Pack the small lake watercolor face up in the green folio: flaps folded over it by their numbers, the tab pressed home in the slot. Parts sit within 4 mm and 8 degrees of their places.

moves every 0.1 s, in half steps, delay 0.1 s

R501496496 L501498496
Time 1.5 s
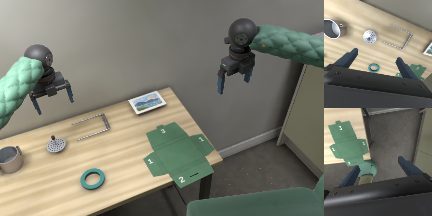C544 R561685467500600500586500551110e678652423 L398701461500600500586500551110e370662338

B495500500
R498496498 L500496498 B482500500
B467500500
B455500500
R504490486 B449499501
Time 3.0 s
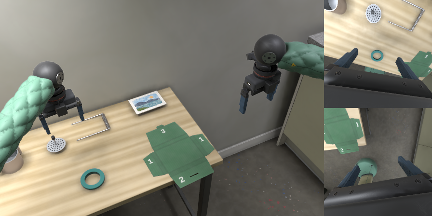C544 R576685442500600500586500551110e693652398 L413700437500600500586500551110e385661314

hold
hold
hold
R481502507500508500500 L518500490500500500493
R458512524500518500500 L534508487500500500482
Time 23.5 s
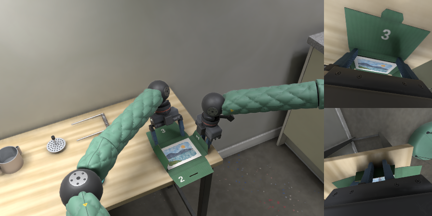C544 R538753455493600496546500411026e660663424 L504751461519591462589500546110e441692366

R495502495506500489500
R493500493503500492500e468490511
R493498493
R493496495
R493492495
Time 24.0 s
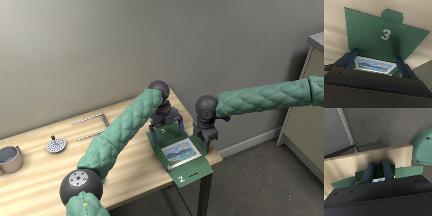C544 R538753454501600500546500411026e654658426 L504751461519591462589500546110e441692366

R493486495502500502500
R491482493513500508500
R489480492526498516500
R487482490534498519500
R488484488534500519500e522502489
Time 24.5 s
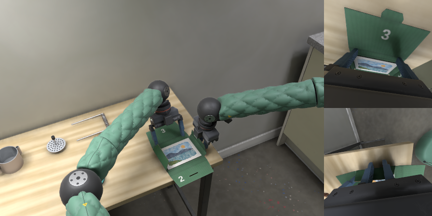C544 R536750454494599513546514412026e657658424 L504751461519591462589500546110e441692366

R484486488534500519500e517506492
R480490485532500517500e516522498
R480492485521500511500e501532506
R480496487509500505500e490528511
R479498489
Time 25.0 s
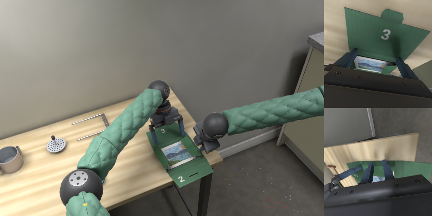C544 R532748451482591537542541419026e662661422 L504751461519591462589500546110e441692366

R485498490
R497494495
R510490501
R515492506
R513496506
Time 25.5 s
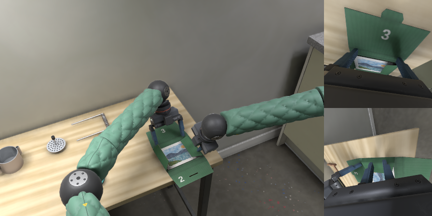C544 R531747450481591537542542419026e662662423 L504751461519591462589500546110e441692366

R508504503
R502512500
R502512500
hold
hold
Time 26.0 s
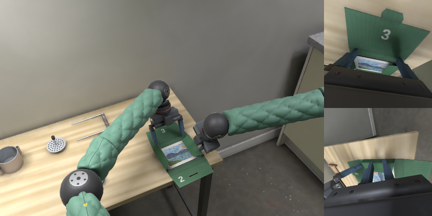C544 R532747451481591537541542419026e663663422 L504751461519591463589500546110e441692366

hold
R502510500502500498500
hold
hold
hold
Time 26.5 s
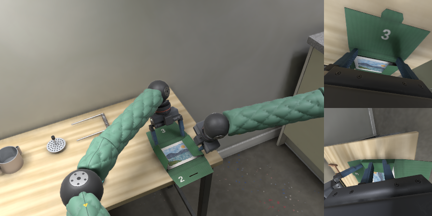C544 R532747451481591537541542419026e663663422 L504751461519591463589500546110e441692366

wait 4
L501498494
L497484490
L477466476
L457456461
L467464449
L494478445e462494480
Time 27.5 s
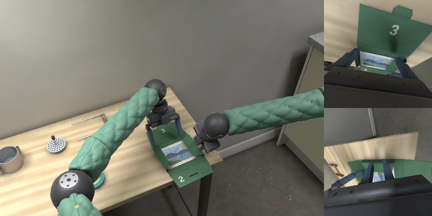C544 R532747451481591537542542419026e664663422 L499746457519591463589500546110e434690363

Re489506506 L519488454
L533496468
L534502489
L528508500
L519508507
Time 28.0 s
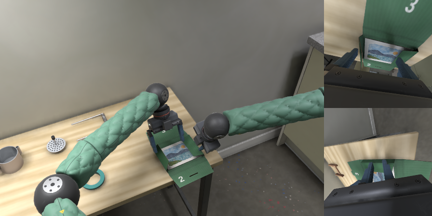C544 R532747451481591537541542419026e664663422 L503744448519591463589500546110e428688359

L516510504
L508512501
L504514501498500500500
L500514500498500502500
R502508500 L500514498499500504500
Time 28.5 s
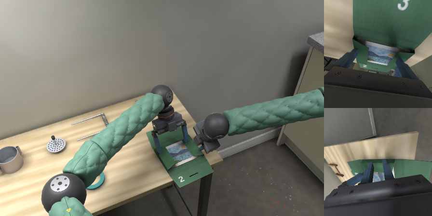C544 R532747451481591537542542419026e664663422 L507747449519590462589501546110e431690361

R502496500 L498514498
R501484494498500498494 L498514498
R501478468491500495500 L498514498
R497480435483500491500e481482505
R495490410478500487500e468480511
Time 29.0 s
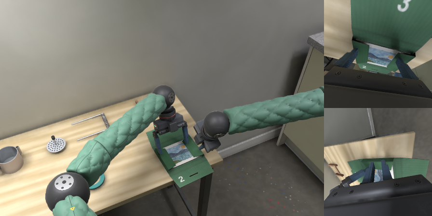C544 R532744448482592535542539418020e664662422 L507749449517590461588504546110e433690362

R495498396474500484500e463484515
R496500390470500484500e459488516
R498500391470500485500e461492515
R496504400472500486500e461496517
R498512415475500488500e463500515
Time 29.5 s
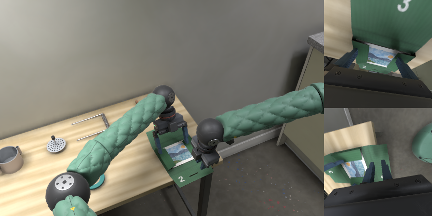C544 R531744422494599512545513412020e655657424 L507749449517590461588504546110e433690362

R499522439483500491500e472508514
R499530467491500495500
R498532486
R499528494
R500520498
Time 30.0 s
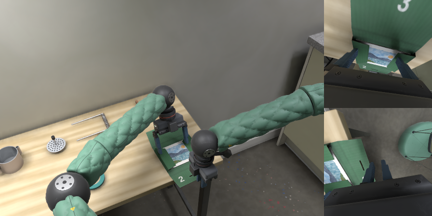C544 R531750409501600499546498411020e649658427 L507749449517590461588504546110e433690362

R500512498
R498506500
hold
hold
hold
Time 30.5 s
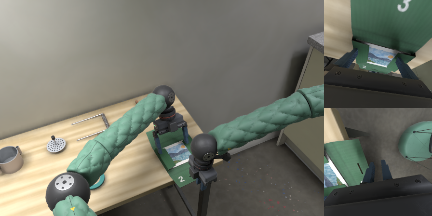C544 R531754409501600498546498411020e648660428 L507749449517590461588504546110e433690362

R495496505
R490496511500500502500
R493498509
R495498503
R498494502
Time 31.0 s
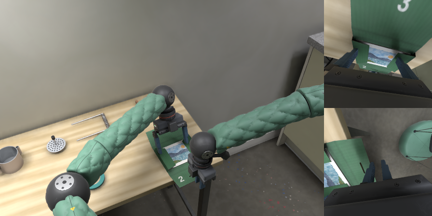C544 R530754410501600498546498411019e648660428 L507749450517590461588504547110e433690362

R498490502
R498486502
R497480504
R495470505e498488498
R493464509
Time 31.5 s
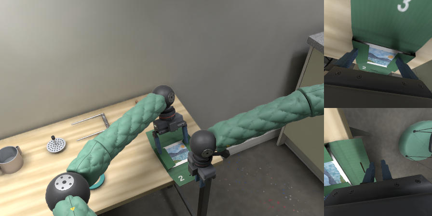C544 R530752411501600498546498411020e648660428 L507749450517591461588504547110e433690362

R490464515508500503500
R487466522513500506500
R484468530521500511500
R481476536526500514500
R478492541530500515500e504496499
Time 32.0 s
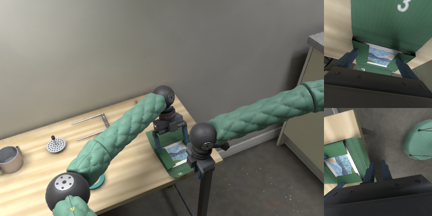C544 R528743415497600506546507411020e650655427 L507749450517591461588504547110e433690362

R478506539530500515500
R482516528524500514500
R489524517517500509500
R495530505504500503500
R498532498493500495500
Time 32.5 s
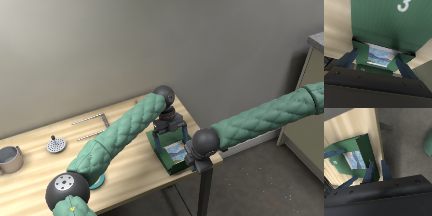C544 R523745424485595528543532416020e650657427 L507749450517591461588504547110e433690362

R501532496483500491500
R498518500479500491500e478508509
R497500504481500491500e481494505
R493488509487500492500
R490484515493500495500
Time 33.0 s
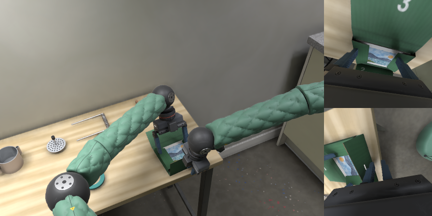C544 R523751424491598516545518413020e646658428 L507749450517591461588504547110e433690362

R489486519
R487492522
R487498522504500503500
R489500521515500508500
R489500519526500514500
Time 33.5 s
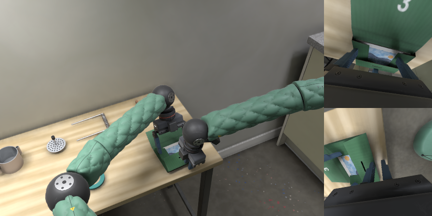C544 R520749429493599513545515412020e644657429 L507749450517591461588504547110e433690362

R492502515530500515500
R492502515528500514500
R492502513526500514500e504508501
R493502509525500512500e504508503
R496504501515500508500
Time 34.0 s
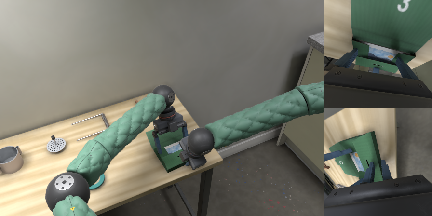C544 R518749434481591536542541419020e647658428 L507749450517591461588504547110e433690362

R498508500
R498510498
hold
hold
L501500494
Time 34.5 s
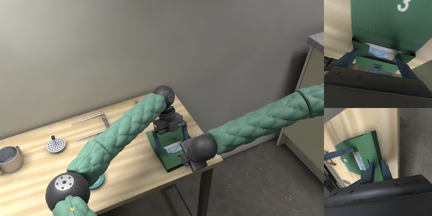C544 R518750434478588543540548422021e647659428 L507749450517591461588504547110e433690362

L501486496
L495472505506504499500
L489464521512504504460
L480476543521506507460
L471492560529510510460e524480514
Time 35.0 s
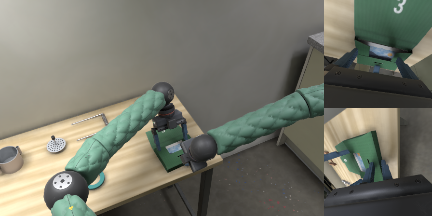C544 R518749434478588543540548422021e647659428 L505745452515592465589503545108e433688362

L466500570532512515460e528478514
L465500576536510515460e526484514
L465502574534510515460e523494509
L465498574534510515470e525492512
L465498572534510513500e521498511
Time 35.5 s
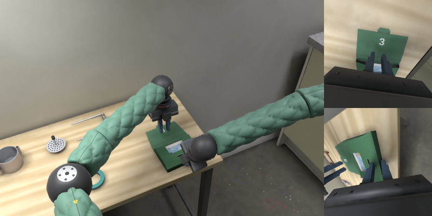C544 R518749434478588543540548422021e647659428 L497745471502600491593502537008e436681364

L468502568532510513500e519506509
L474510555527508512500e519508507
L483522536519506509500
L489528519512504504500
L495526505
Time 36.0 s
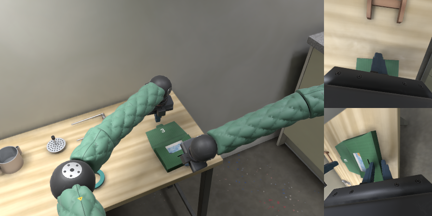C544 R518749434477587543540548422021e648660428 L490748487491598516595504530000e438680365

L498522498
L500512498
L500506498
hold
hold
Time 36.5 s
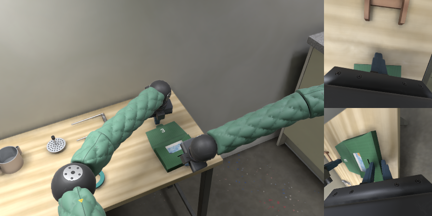C544 R518749434478588543540548422021e647660428 L489752488491598519595503530000e438683365

L501504492
L504502486500498500500
L504502484
hold
L501498492
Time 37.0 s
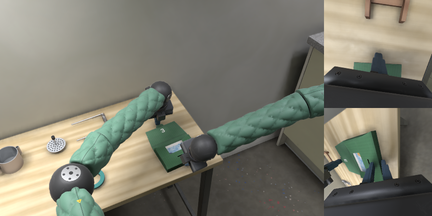C544 R518749434478588543540548422021e647660428 L490752487491598519595503530000e437683364

L501496492
L501494490491492495500
L501492490481486489500
L504492488476482484500
L506494487474480484500e551520524
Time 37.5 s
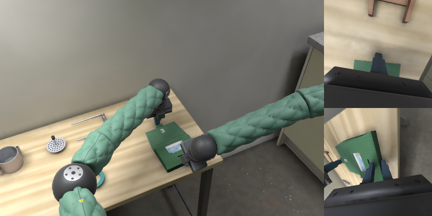C544 R518749434477588543540548422021e648660428 L490751486495599511593501537000e438684365

L506496489481486489500e543518520
hold
hold
hold
hold
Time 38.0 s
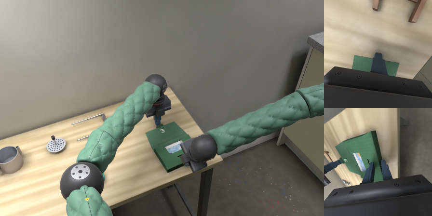C544 R518749434477588543540548422021e647659428 L490751485500600500590500544000e443685367

L505494493500498500500
L512492488500496500500
L515494482500496500500
L511496479
L504494488
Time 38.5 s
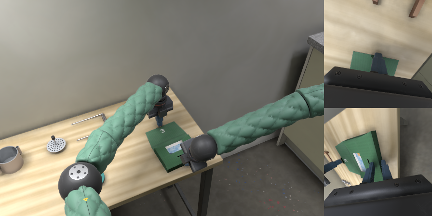C544 R518749434477588543540548422021e647659428 L493750483500600500589500546000e442685366

L495490503
L489490521502500500500
L481492532
L485504522
L495514505502500500500
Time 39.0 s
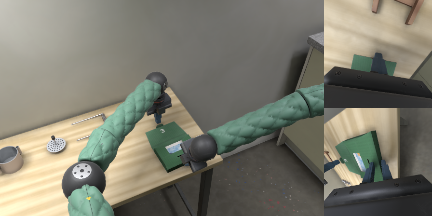C544 R518749434477588543540548422021e647659428 L490749487500600501589500546000e444685367

L501518494e515514508
L501514492
hold
hold
L506502487
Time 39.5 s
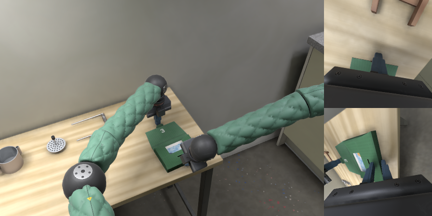C544 R518749434477588543540548422021e647659428 L490753487500600502589500546000e444686368

L509502477
L509502479
hold
L503500492
L503496494
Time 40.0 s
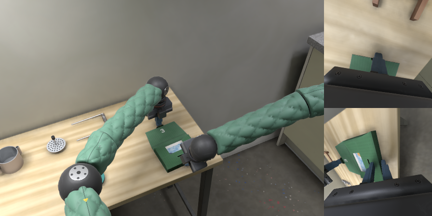C544 R518749434477588543540548422021e647659428 L492753484499600502589499546000e442686366

L503486494
L503474492
L504460488
L507452483
L512448475498500500500e504482501
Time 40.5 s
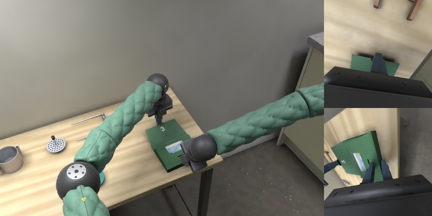C544 R518749434477588543540548422021e647659428 L492747483499600502589499546000e441684366

L515452470496500499500e504482501
L520458462489500494500e508488501
L520464458483502491500e512498504
L521474453481514489500
L520488448484528488500
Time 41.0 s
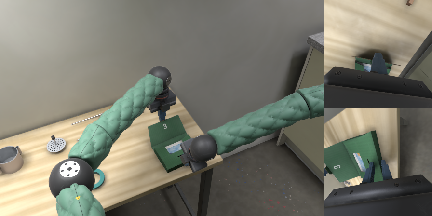C544 R518749434477588543540548422021e648660428 L496736475503600494589500545000e438677364

L520510448489534490500
L520528458495532491500
L516546474495520493500
L506556487493508495500e517544511
L501554494492502497500e522536513
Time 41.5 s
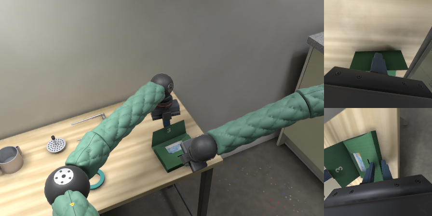C544 R518749434477588543540548422021e647660428 L501743465508599485597495522000e434683363

L500542498494500497500
L500526498
L501510496
L501498494502500502500
L503490492504500503500
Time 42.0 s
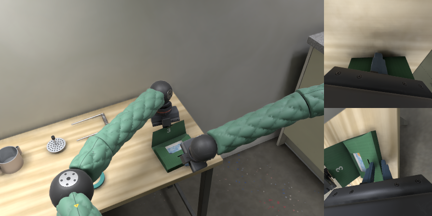C544 R518749434477588543540548422021e647659428 L501751465510598482597494522000e436688364

L504486488506500503500
L506484485506500503500
L507486483506500503500
L507492483506500503500
L504494488
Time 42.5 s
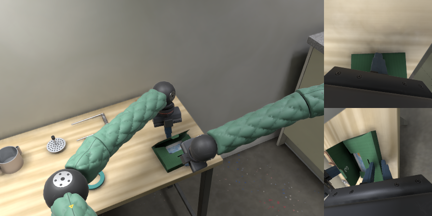C544 R518749434477588543540548422021e647659428 L502748463507599487597496522000e433686362

L503496492
hold
hold
hold
L495498505504486503500
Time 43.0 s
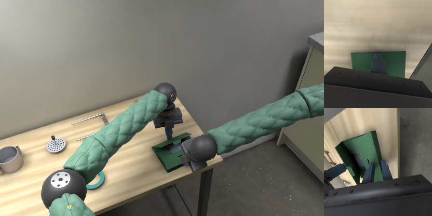C544 R518749434477588543540548422021e647659428 L503748462506599488598496522000e432686361

L490500511505472507500
L490508513507468507500
L490516511509470507500e509502505
L495520509509478505500
L501516506509490505500
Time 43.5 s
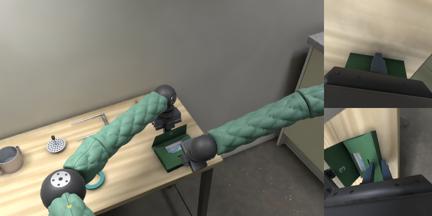C544 R518749434477588543540548422021e647660428 L501751465503600494590500544000e431685361

L504510503
L503502496
L503502492
L503500490
L503498490500500500500
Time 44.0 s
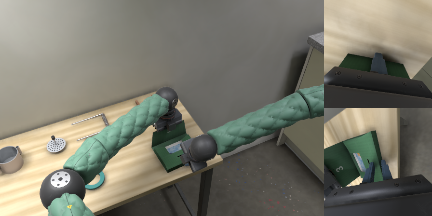C544 R518749434477588543540548422021e648660428 L501753465501600498589500546000e431685361

L505496493
L505490491498500500500
L506486489496500497500
L508484487494500497500
L506486485491502495500
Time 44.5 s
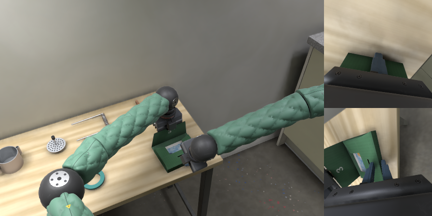C544 R518749434477588543540548422021e648660428 L502751465502600498589500546000e431684361

L505488482489508494500
L500492484491516495500
L502494486493522493500
L504496488493524493500
L503496492495518495500
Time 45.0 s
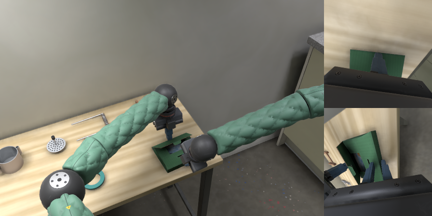C544 R518749434477588543540548422021e648660428 L503749462506599490594498535000e431685361

L501498494498510498500
L501498496
hold
hold
L501494496500516498514
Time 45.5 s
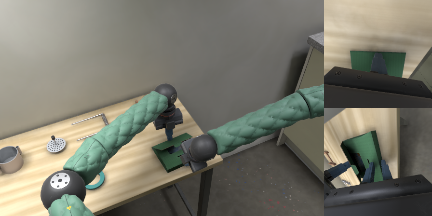C544 R518749434477588543540548422021e648660428 L503749461506599488596497529000e431686361

L503490494501530496524
L503488492503536494500
L503488492503536494526
L501490496503538496500
L500490498503536496512e513506508
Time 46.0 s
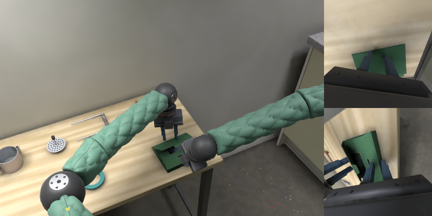C544 R518749434478588543540548422021e648660428 L504747460507599488600493501036e431687361

L500490498503538494500e511502506
L501492496503538494510
L498494498503536496500
L498492498503536496500
L498494498501536496500
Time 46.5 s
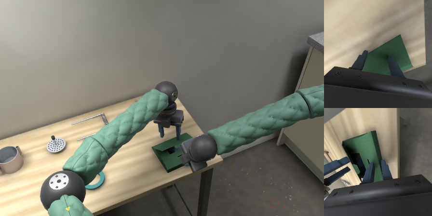C544 R518749434477588543540548422021e648660428 L504745461507599488594490467058e431687361

L498494498501536494500
L501498494497536492500
L501502490494538489500e515514508
L504506488492538489500
L504508488492536489500
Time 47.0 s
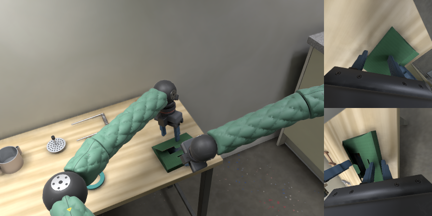C544 R518749434477588543540548422021e648660428 L504745460510598483576482438058e432689361

L504512488492536487500
L502514486492536485500
L500514486494536485500
L498516486494536487500
L496514489495524493500
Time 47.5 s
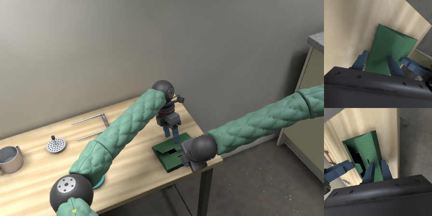C544 R518749434477588542540548422021e648660428 L506747459516595472550468420058e434694363

L495512491498510498500
R502508502498502498500
hold
hold
L497510493503504505504
